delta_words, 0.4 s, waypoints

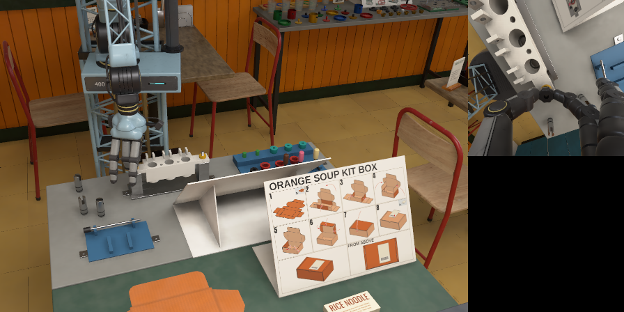R -286 860 1262, 1 100 0, -15 0 -99, 22, tips 0 -23 175, 30 101 174, 0 22 177, -30 95 176. Base. Camera 1786, 2 55 83, 100 -3 0

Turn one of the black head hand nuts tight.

R left 1 cw 32 close 15t500521491i500495502m500468485r500499500 B500500500
